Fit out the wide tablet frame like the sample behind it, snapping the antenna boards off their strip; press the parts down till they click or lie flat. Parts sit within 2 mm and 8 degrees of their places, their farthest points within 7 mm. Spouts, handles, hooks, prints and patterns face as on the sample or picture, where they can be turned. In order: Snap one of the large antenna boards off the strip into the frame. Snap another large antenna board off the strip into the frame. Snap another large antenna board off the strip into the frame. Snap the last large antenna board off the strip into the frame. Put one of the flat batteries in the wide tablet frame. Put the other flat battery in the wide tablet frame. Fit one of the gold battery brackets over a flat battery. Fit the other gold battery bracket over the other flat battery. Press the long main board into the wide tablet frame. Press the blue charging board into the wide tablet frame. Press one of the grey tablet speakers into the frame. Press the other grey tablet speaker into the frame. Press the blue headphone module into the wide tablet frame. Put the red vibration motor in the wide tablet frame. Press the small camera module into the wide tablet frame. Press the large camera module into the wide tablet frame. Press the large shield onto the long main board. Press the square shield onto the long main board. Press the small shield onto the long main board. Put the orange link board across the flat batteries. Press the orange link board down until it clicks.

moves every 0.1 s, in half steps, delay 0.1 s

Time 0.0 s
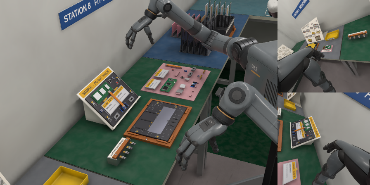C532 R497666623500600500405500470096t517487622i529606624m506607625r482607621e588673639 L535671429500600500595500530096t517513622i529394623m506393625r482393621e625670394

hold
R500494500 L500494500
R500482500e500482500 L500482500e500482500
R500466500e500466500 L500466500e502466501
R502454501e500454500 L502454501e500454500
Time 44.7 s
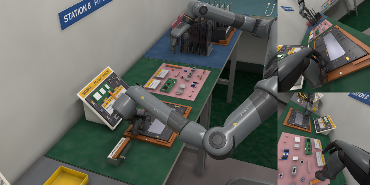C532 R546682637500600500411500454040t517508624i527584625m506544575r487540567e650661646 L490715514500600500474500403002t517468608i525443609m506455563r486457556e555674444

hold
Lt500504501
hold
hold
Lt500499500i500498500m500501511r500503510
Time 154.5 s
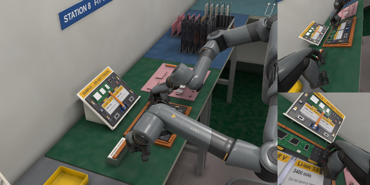C532 R515715556500600500420500560000t517534608i525556609m506545564r486542557e590663614 L492700461500600500542500409009t517472607i526436609m506456574r487460566e583664411

Rt500498500i500502500r500499500
R502504501501500498500t500497500i500502500
Rt500496501i500503500
R500504500t499496501
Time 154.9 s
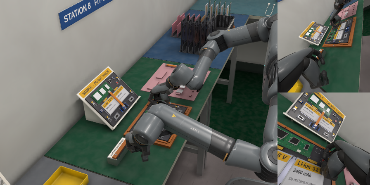C532 R515715556500600500420500560001t517534607i525558609m506545564r487542557e590663614 L492700461500600500542500409009t517472607i526436609m506456574r487460566e583664411

Rt499495501
Rt499495502
Rt500495502
Rt500495502
R502502501t500495502
R503498499
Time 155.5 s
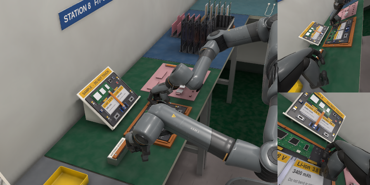C532 R515715556500600500420500560005t517531607i525559609m506545564r487542557e590663614 L492700461500600500542500409009t517472607i526436609m506456574r487460566e583664411

R503486499t499496502
R505472504500496500500t499497502
R518456523500484500500t500502500i500501500m500499503r500499503
R535452544500470500500t500504499m500499507r500499505
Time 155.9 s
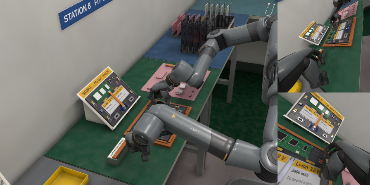C532 R516710557500600500418500557009t516527609i525559609m506545564r487542557e590662615 L492700461500600500542500409009t517472607i526436609m506456574r487460566e583664411

R553466568500456500500t501505499m500498507r500499507e575466597
R564484581498448499500m500500506r500499506e605460608
R570496588498444499500m500500505r500500505e624456599
R571500586501444498500r500500503e632446583
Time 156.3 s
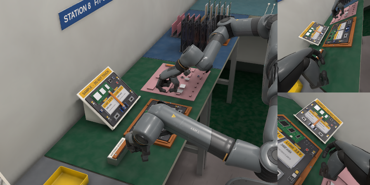C532 R527704572500600500404500526004t517532608i525560609m506543572r487540564e606655635 L492700461500600500542500409009t517472607i526436609m506456574r487460566e583664411

R571500586501444498500e633430564
R571500586499444497500
R572502589499444497500
R569500586498446499500
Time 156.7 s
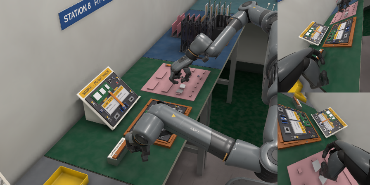C532 R545704593501600500402501478003t517532608i525560609m506543575r487540566e641636650 L492700461500600500542500409009t517472607i526436609m506456574r487460566e583664411

R563500581498450499500
R555500573500456500500
R550500569501458498500
R550502569499458497500
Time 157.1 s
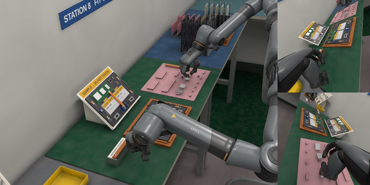C532 R557704608500600501414500449003t517532608i525560609m506543575r487540566e654624649 L492700461500600500542500409009t517472607i526436609m506456574r487460566e583664411

R551504567499458497500
R547508561499456497500
R544516555499458497500
R528524536498472499500
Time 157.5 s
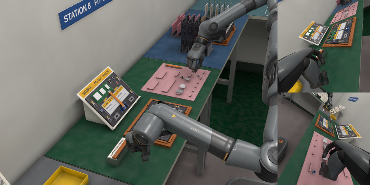C532 R567706622499600501434500424003t517532608i525560609m506543575r487540566e660617647 L492700461500600500542500409009t517472607i526436609m506456574r487460566e583664411

R512528516499486497500
R505520504
hold
hold
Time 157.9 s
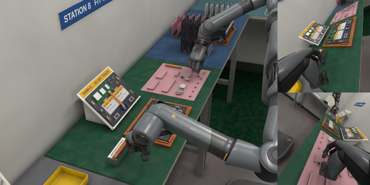C532 R570710626500600500442500418003t517532608i525560609m506543575r487540566e659619648 L492700461500600500542500409009t517472607i526436609m506456574r487460566e583664411

hold
R500510500
R498522499
R500526500
R500524500
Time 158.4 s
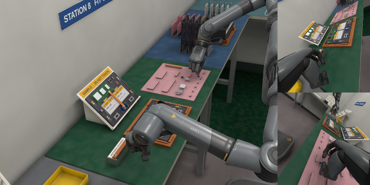C532 R570713625501600500442500418003t517532608i525560609m506543575r487540566e658620648 L492700461500600500542500409009t517472607i526436609m506456574r487460566e583664411

R500520500
R500516500
R500510500
R500506500
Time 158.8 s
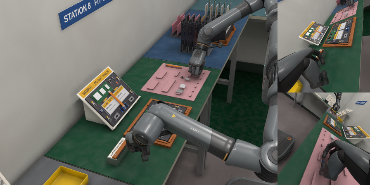C532 R570717625501600500442500419003t517532608i525560609m506543575r487540566e657622649 L492700461500600500542500409009t517472607i526436609m506456574r487460566e583664411

hold
hold
Rt500502500i500497500
Rt500505500i500495500
hold
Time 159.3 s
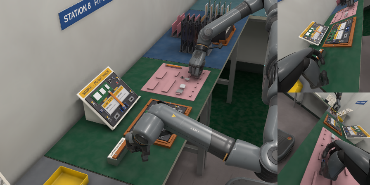C532 R570718625500600500442500419003t517532608i525560609m506543575r487540566e656623649 L492700461500600500542500409009t517472607i526436609m506456574r487460566e583664411

Rt500504500i500495500
Rt500499499i500499499
Rt501502498i500497498m500500499r500500499
R502502501t501505496i500495496m500500497r500500497
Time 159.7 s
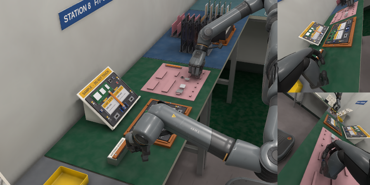C532 R570718625500600500442500419000t517535609i525556610m506543575r487540566e656623649 L492700461500600500542500409009t517472607i526436609m506456574r487460566e583664411

Rt501506497i500495497
Rt501507497i500494497m500500497r500500497
Rm500500497r500500497
Rm500500497
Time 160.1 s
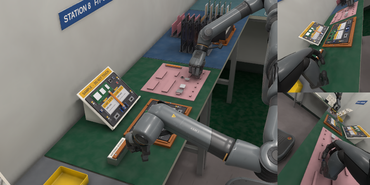C532 R570718625500600500442500419000t517535608i525556609m506543572r487540563e657623649 L492700461500600500542500409009t517472607i526436609m506456574r487460566e583664411

Rm500500497r500500497
hold
R500498500t501506497m500500497r500501497
R500480500
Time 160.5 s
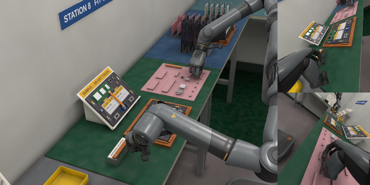C532 R570718625500600500442500419000t517535608i525556609m506543568r487540560e657623649 L492700461500600500542500409009t517472607i526436609m506456574r487460566e583664411

R495460496
R476442474m500501498r500501498
R454436451
R432456428e455510508
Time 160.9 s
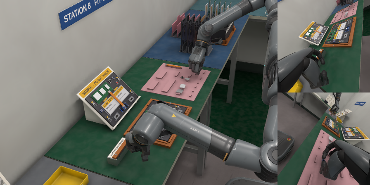C532 R568710623500600500442500419000t517535608i525556609m506544566r487541558e658620648 L492700461500600500542500409009t517472607i526436609m506456574r487460566e583664411

R415480411499502502500e427526511
R409494405e409538508
R411500405e402538500
R410502403
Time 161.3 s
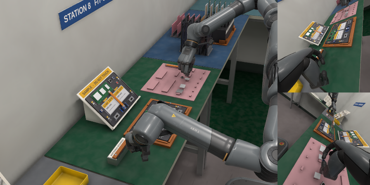C532 R551704605500600500441500419000t517535608i525556609m506544564r487542556e643625650 L492700461500600500542500409009t517472607i526436609m506456574r487460566e583664411

R410500403
R408500402
R411500405499502502500
R411502405e398520450
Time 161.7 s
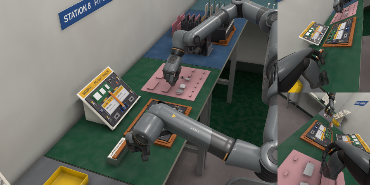C532 R531704584500600500442500419000t517535608i525556609m506544564r487542556e620634646 L492700461500600500542500409009t517472607i526436609m506456574r487460566e583664411

R412506408
R422514419
R439526436499502502500
R464534464
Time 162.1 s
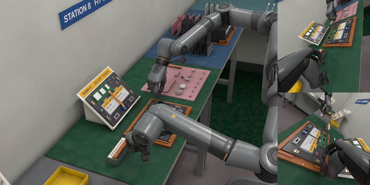C532 R513705564501600500441500419000t517535608i525556609m506544564r487542556e598639633 L492700461500600500542500409009t517472607i526436609m506456574r487460566e583664411

R487534490
R499524502
hold
hold
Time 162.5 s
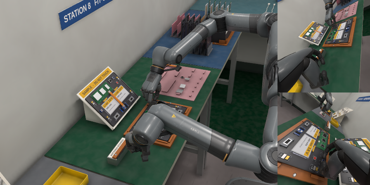C532 R508711559500600500440500420000t517535608i525556609m506544564r487542556e593643628 L492700461500600500542500409009t517472607i526436609m506456574r487460566e583664411

hold
R500506500500498500500t501509496i499491495r500501500
R500510500500494500500t501512494i499488492
R498512499500492500500m500501499
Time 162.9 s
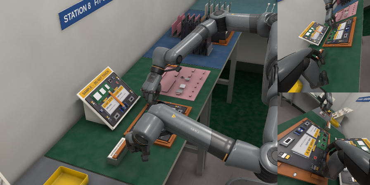C532 R508712559500600499441499419000t517535608i525556609m506544564r486542556e594643628 L492700461500600500542500409009t517472607i526436609m506456574r487460566e583664411

R497510501500492500500t502513494
R500508500
R502506501
R502512501
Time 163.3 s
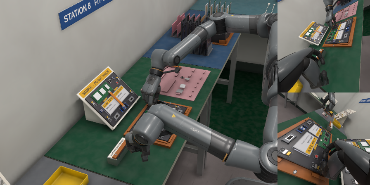C532 R508714559500600499445499417000t517535608i525556609m506545564r486543556e593645627 L492700461500600500542500409009t517472607i526436609m506456574r487460566e583664411

R502522501
R504532502e498510495
R505540502e498512495
R505542502e498514495
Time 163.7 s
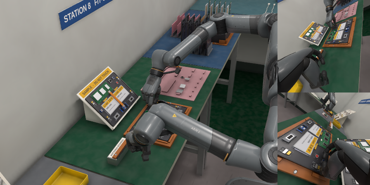C532 R508715559499600499445498417000t517534607i525556608m506545564r486543556e593645627 L492699461500600500542500409009t517472607i526436609m506456574r487460566e583664411

hold
hold
hold
R504524502t502512497i499489496
R502512501t501509498i499492497
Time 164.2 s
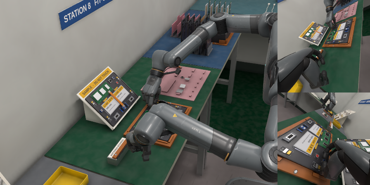C532 R508715559498600499445498417000t517534606i525556607m506545564r486543556e593645626 L493699461500600500542500409009t517472607i526436609m506456574r487460566e583664411

R500504500t501503499i500497499
R499498502t500499499i500501499
Rt500498499i500502499
R500498500t500497499i500503499
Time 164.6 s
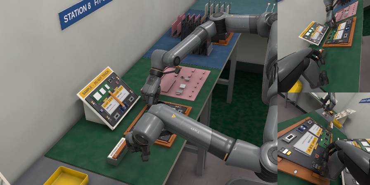C532 R508715559500600499445500416000t517534606i525556608m506545564r486543556e593645627 L492700461500600500542500409009t517472607i526436609m506456574r487460566e583664411

Rt500498500i500504500m500499502r500499502
R502494501t500499501i500504501m500499505r500499505
R501480503t500499502m500500506r500497507
R504464506500502500500m500500506r500498507
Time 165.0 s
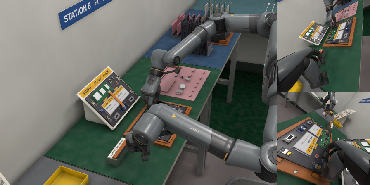C532 R508714559500600499445499416004t517532606i525561608m506544567r487542560e593644627 L492700461500600500542500409009t517472607i526436609m506456574r487460566e583664411

R522456534500512500500t501499501i500501501m500500506r500499505
R541456564500522500500i500501501r500500503e556460556
R556472591500528500500m500499503r500500502e582460567
R564488601500530500500
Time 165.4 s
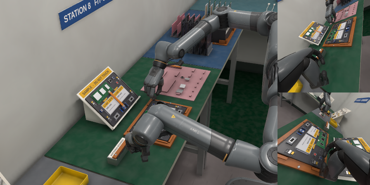C532 R512706566500600500438500422006t517531607i525562609m506544573r487540566e600639634 L492700461500600500542500409009t517472607i526436609m506456574r487460566e583664411

R569498605499532497500m500500501
R566500606499532497500
R568502607500532500500
R568502607500532500500e601466523
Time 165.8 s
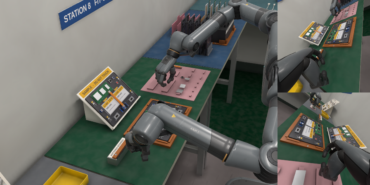C532 R527704589500600499421499439006t518531607i525562609m506544575r487540567e622633646 L492700461500600500542500409009t517472607i526436609m506456574r487460566e583665411

R566502606501532498500
R565504604501532498500
R560510592501530498500
R549514577500526500500
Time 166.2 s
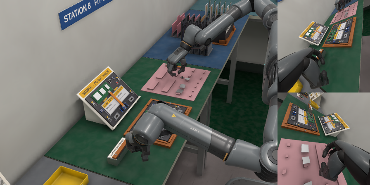C532 R541705613500600500408500460006t518531607i525562609m506544575r487540567e644626650 L492700461500600500542500409009t517472607i526436609m506456574r487460566e583664411

R533524550500518500500
R515530524
R503520508501502498500
hold
